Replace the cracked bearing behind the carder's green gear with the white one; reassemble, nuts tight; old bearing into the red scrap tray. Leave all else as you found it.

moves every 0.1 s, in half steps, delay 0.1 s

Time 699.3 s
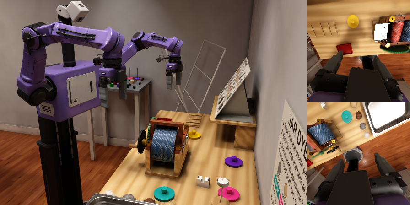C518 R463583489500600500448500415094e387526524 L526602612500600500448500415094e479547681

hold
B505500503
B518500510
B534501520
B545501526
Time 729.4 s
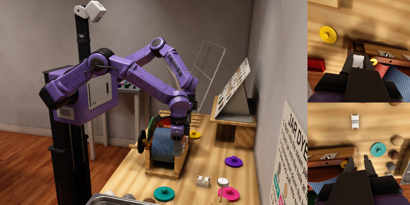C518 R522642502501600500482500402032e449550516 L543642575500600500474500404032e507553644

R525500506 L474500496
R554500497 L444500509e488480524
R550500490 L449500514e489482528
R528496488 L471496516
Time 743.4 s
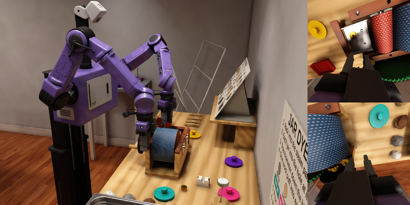C518 R491642512500600500474500403031e429530522 L515642580500600500432500427032e503549654

hold
hold
hold
R512500501 L486500505
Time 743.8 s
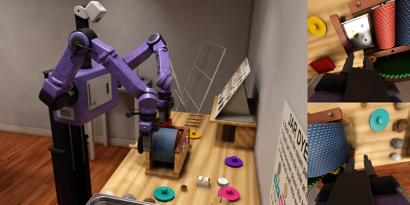C518 R493642511500600500474499403031e431531522 L513642582500600500432500427031e503548656

R523500499 L481500512
R520500493 L484500517
R504500491 L497502512
R459500498 L529500484e513514489
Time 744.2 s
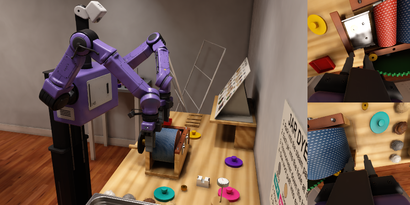C518 R496642511500600500474500403032e432532521 L511642583500600500432500427032e502547657

R427500513 L552500455e522520462
R437500522 L543500451
R474500520 L513500470
R532500504 L472500512
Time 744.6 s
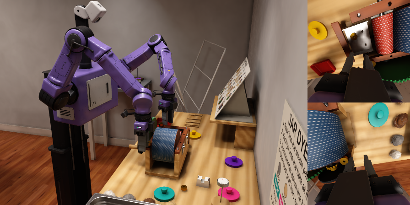C518 R487642512500600500474500404032e427528522 L518642578500600500432500427032e504550653

R571500489 L446500544
R566500481 L449500547
R529500484 L476500529
R471500499 L523500491e510512494
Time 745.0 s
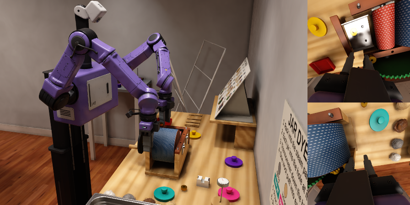C518 R494642511499600500474500403031e432532521 L512642583501600500432500427032e502547656

R431500512 L551500459e521520464
R437500520 L541500452
R473500518 L512500470
R532500504 L471500509
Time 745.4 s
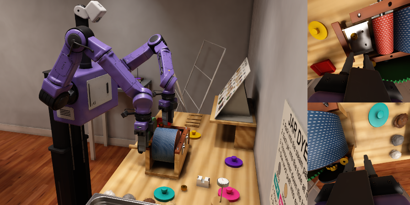C518 R487642512500600500474500404032e427528522 L518642579500600500432500427032e504550653

R570500491 L448500543
R564500483 L451500550
R529500484 L478500530e494500532
R471500499 L521500491e510514494
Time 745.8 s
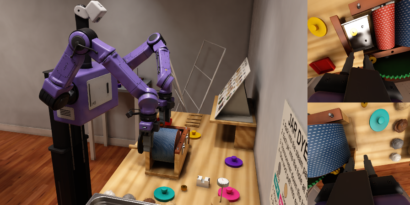C518 R494642511499600500474500403031e432531522 L512642583501600500432500427032e502547656

R431500512 L551500459e519520464
R437500520 L543500453
R473500518 L512500470
R532500504 L471500509
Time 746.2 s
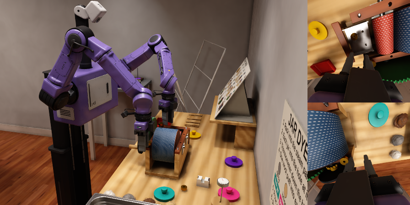C518 R487642512500600500474500404032e427528522 L518642579500600500432500427032e504550653

R571500489 L446500542
R564500481 L449500549
R528500486 L478500530e494500532
R471500499 L521500491e512512495
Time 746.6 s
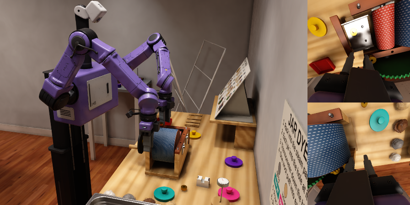C518 R494642511500600500474500403031e432532522 L512642583501600500432500427032e502547656

R431500512 L551500459e519518464
R437500520 L543500453e517514455
R473500518 L512500470
R530498503 L471500509
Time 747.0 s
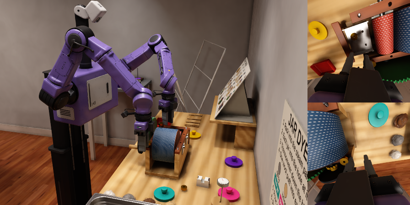C518 R486642512500600500474500404032e427528523 L518642578500600500431500427032e505550652

R570500491 L446500544
R566500483 L451502550
R529500484 L478502530
R471500499 L523502489e510512492
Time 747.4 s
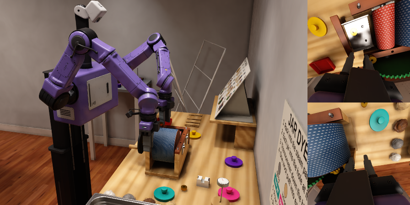C518 R494642511500600500474500403031e432531522 L512642583501600500432500427032e502547656

R431500512 L552498457e519520464
R437500520 L541500452
R473500518 L512500470
R532500504 L470500511
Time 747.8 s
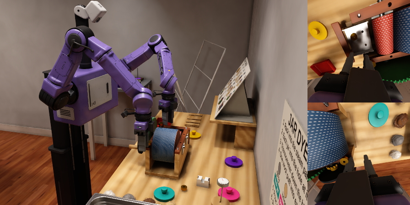C518 R487642512500600500474500404032e427528522 L518642579500600500432500427032e504550653

R571500489 L448500545
R564500481 L451500550
R529500484 L478500530
R471500499 L521500491e510512494
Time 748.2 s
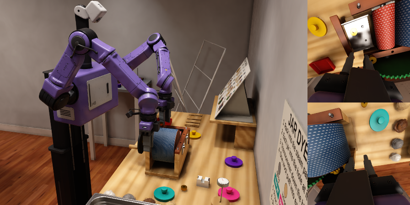C518 R494642511500600500474500403031e432531522 L512642583501600500432500427032e502547656

R431500512 L552498457e519518464
R437500522 L541500452e519516457
R466500520 L517500465
R492500515
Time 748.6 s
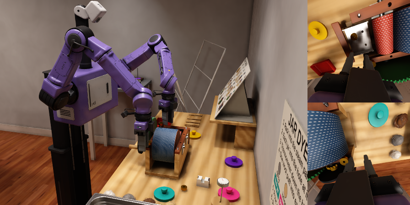C518 R487642512500600500474500404032e427528522 L518642579500600500432500427032e504550653

L499500496
L498500500
hold
hold
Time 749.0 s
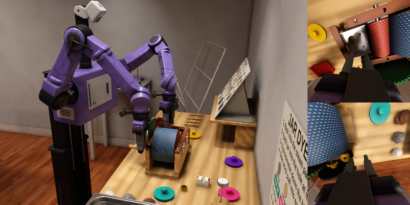C518 R486642514500600500474500404031e427528523 L518642577500600500431500427032e505550651

R539500491 L471500526
R573500481 L447500549
R572500476 L448500553
R533500483 L476500531
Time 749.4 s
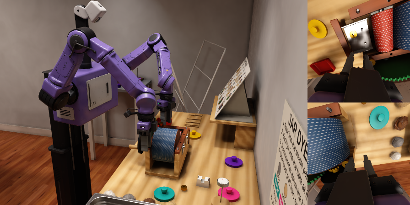C518 R494642511499600500474500403031e432531522 L512642583501600500432500427032e502547656

R478502497 L516500496e509512498
R442500508 L541500467
R449500516 L532500461
R480500516 L508500477
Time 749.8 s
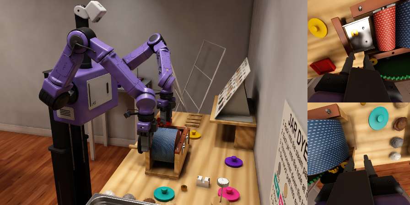C518 R489642511500600500474500403032e430530522 L516642581500600500432500427032e503549656

R526500504 L475500508
R555500493 L456500535
R553500486 L462500538
R524500487 L484500523
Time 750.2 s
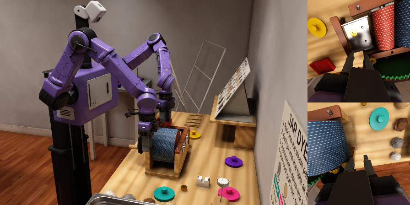C518 R493642511500600500474500403031e430530522 L513642582501600500432500427031e503548655

R478500497 L518500492e509512496
R444500509 L541500467e517518471
R451500517 L532500463
R480500516 L508500477
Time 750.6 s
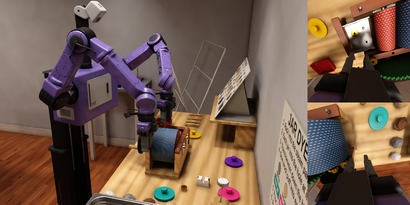C518 R489642511500600500474500404032e430530522 L516642581500600500432500427032e503549656

R526500504 L475498508
R555498493 L456500535
R549500485 L460500537
R522500487 L486500523
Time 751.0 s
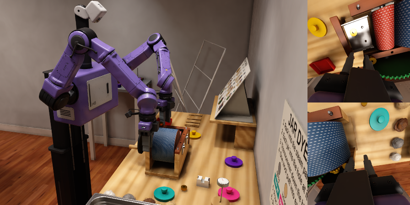C518 R494642511500600500474500404031e431531522 L513642582500600500432500427032e503548655

R476500496 L520500493
R445500507 L543500467e517516471
R451500517 L532500461
R480500516 L508500475
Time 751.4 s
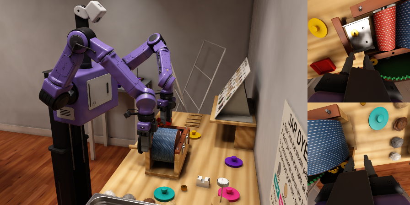C518 R490642511500600500474500404032e430530522 L516642581500600500432500427032e503548655

R525500506 L475500508
R555498493 L456500535
R549500485 L462500538
R522500487 L486500523
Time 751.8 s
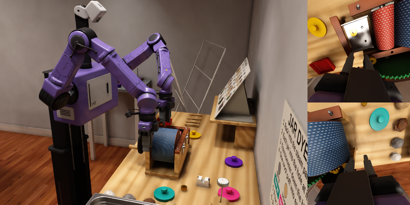C518 R494642511500600500474500404031e431530522 L513642582500600500431500427032e503548655

R474500496 L520500493e509510496
R444500509 L541500467e517516471
R451500517 L532500463
R480500516 L508500477
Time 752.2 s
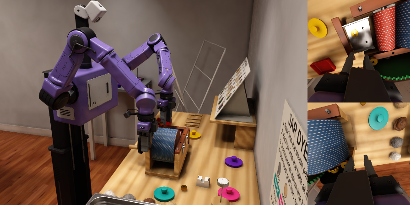C518 R489642511500600500474500404032e430530522 L516642581500600500432500427032e503549656

R524500504 L475500508
R555498493 L456500535
R549500483 L464500537
R522494485 L486496523
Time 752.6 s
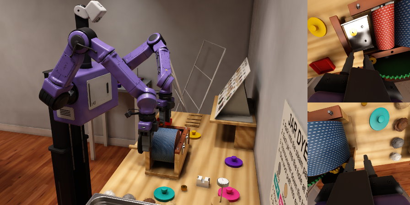C518 R494642511500600500474500404031e431530522 L513642582500600500431500427032e503548655

R477470494 L522472495e499502506
R448446510 L539446468500496500500e499496485
R462450544 L507448446500478500500e492480459
R497472571500498500500 L463470439500462500500
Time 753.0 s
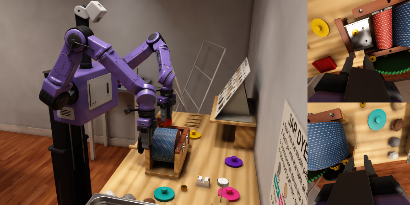C518 R490636511500600500474500404032e428529522 L516636581500600500433500426032e502547657

R515492563 L455492456500464500500
L475500477
hold
R501500502
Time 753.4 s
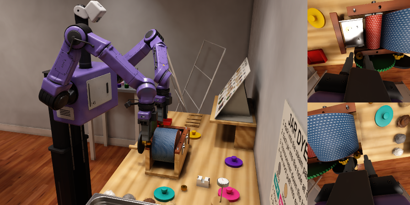C518 R491634520500600500475500403032e426527528 L510634574500600500447500415032e499542649

hold
hold
hold
R503508503 L498508500500490500500
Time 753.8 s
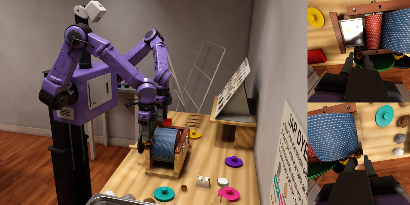C518 R491634520500600500475500403032e426527527 L509634574500600500447500415032e499542648

R507516504500498500500 L494516499500480500500
R505530503 L494528499500480500500
R501536502 L496536499
R500530500 L500532498
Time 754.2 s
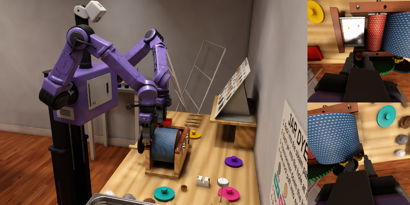C518 R492637521500600500475500403032e428528527 L509637573500600500455500410032e498542647

R500518500
R500508500 L500508500
R498502501500500500469 L500502502500500500468
hold
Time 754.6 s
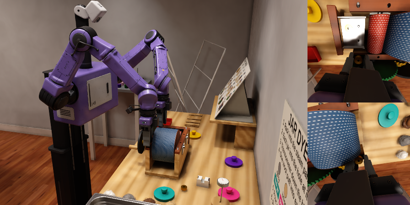C518 R492641521500600500475500403032e430529527 L509641573500600500456500410027e499543645

R500500500
hold
R500500500500492500500 L500498500500494500500e501502502
R500498498500454500500 L500498502500454500500e487486493
R499498498500416500500 L500498502500416500500
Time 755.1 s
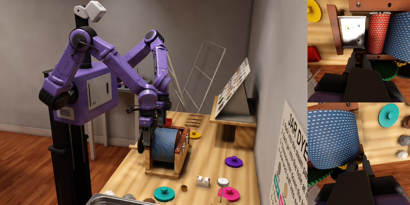C518 R492641521500600500476500403024e430529527 L509641573500600500457500410022e499543645

R499494498500422500500 L500494502500422500500
R499492498500454500500 L500490502500454498500
R500492500
L500496502500496500500
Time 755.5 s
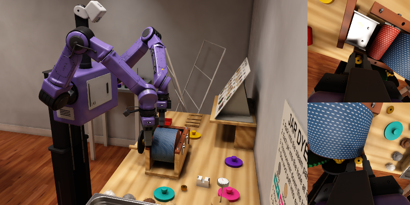C518 R492640520500600500517500401024e429530520 L509640574500600500496500400022e495538642

hold
hold
hold
R499482496 L500488500e502502509
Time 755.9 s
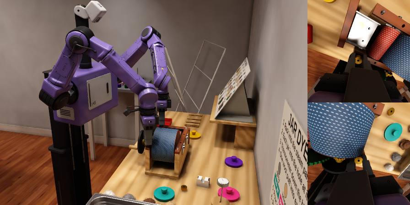C518 R492640521500600500519500402024e429530520 L509640574500600500498500400022e495538642

R497470487 L502480500
R493478455500504500500 L514480503
R486506424500508500500 L527490507500504500500
R487548404500518500500 L546510513500512500500
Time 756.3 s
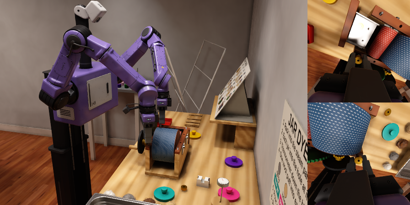C518 R492636518500600500518500402024e426529519 L510637574500600500498500400022e495538644

R490584405500526500500 L558530516500520500500
R496614425500532500500 L555554518500528500500
R498628448498532500500 L545568517500532500500e540548504
R499632471498526500500 L528572513500528498500e536546496
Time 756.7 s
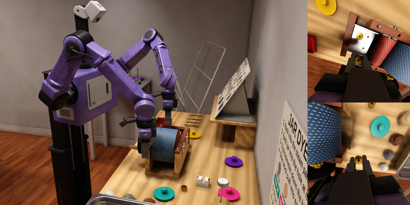C518 R490648502500600501504501400024e431534511 L518641576500600500487500401022e499542646

R499622485498518500500 L515566508500518498500
R499596494498510500500 L505552503
R499568498499506498500 L500538500500504500500
R500538500 L498520500
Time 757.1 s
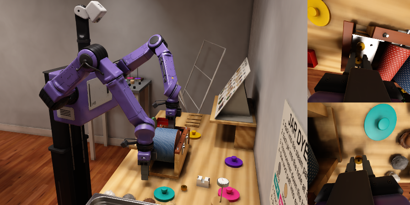C518 R490670498499600500492500400024e443546509 L522653578500600500475500403022e504549644

L498508501
hold
L500500502
hold
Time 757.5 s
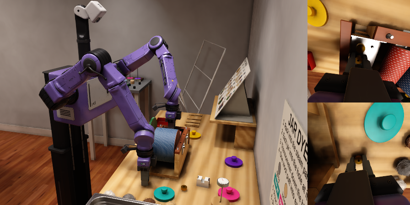C518 R490674498500600500490500400024e445549509 L522656578500600500474500404022e505551643

R500500500502500500510 L500500500500500500510
R500500500502500500508
hold
hold
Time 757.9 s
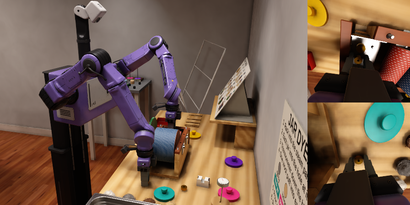C518 R490675498500600500490500400032e445549508 L522656578500600500474500404032e505551643

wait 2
R498478500 L500476500500502500500
R496454501500498500500 L500450500499506498500
R489420501498492500500 L500426500496524491500e479470536
R481398503500482500500 L498416500494544482500e477472552
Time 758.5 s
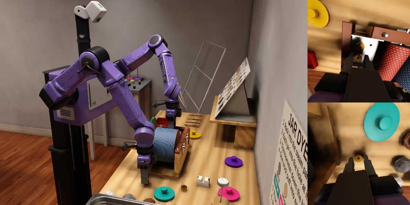C518 R490670498500600500491500400032e443547508 L522651578501600499471499404032e504549645

R475386502500470500500 L498422500487566476500
R470388503500460500500 L499434498482580471497
R471394501500450502500e412448482 L497446497478588472500
R471400501500442502500e411458478 L491452496474590473500
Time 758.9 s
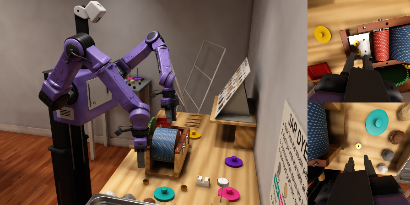C518 R484648498501600500514500401032e427533508 L522637578514598485430499428029e500546660

R471404501500438502500 L486458499468592478500
R470404503500438500500 L479464503465592481500e498588623
R468398503500444500500 L470474513464592487500e493606622
R468394503500452502500 L462484520463590493497e485612610
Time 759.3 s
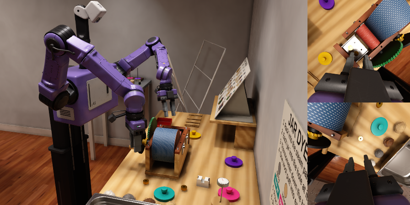C518 R480633499501600500545500411032e415528505 L519630578512592461405500470029e500554676

R468398503500464502500 L457506524466582498500e480604588
R473408502501474502500e427498478 L457526524471570499500
R479428501e441514457 L468538513479550501500
R486448497500492502500e455524448 L478538497489530501500
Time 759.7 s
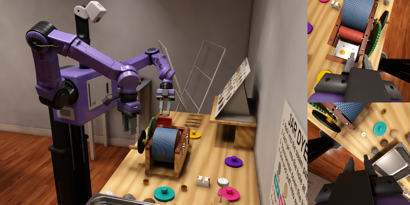C518 R475615500500600500563500422032e400525504 L512632582490582443402500517026e497573693

R493472494e476518463 L490526489
hold
hold
R499500504500500500500 L500500502498500500500
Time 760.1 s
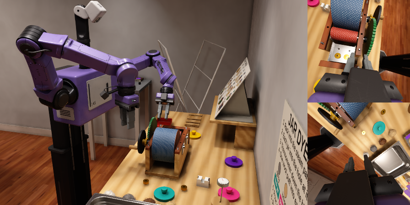C518 R473610499500600500564500423032e394529497 L510636581484580442403500526026e498576693

L500500502
hold
hold
hold
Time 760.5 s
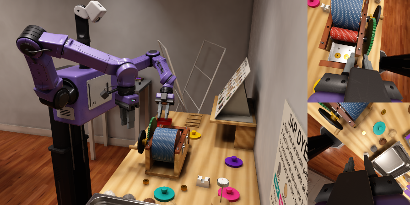C518 R473610499500600500564500423032e394529497 L510636581484579441404500526026e498576693

hold
L499516489502500500500
L495530478
L493540471
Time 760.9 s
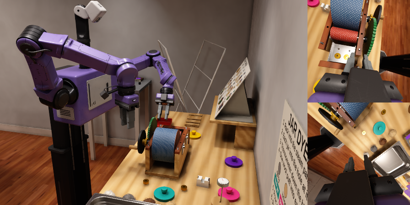C518 R473610499500600500564500423032e394529497 L510637580484580442404500526026e498576693

L492536473
L494522482
L498510493
hold
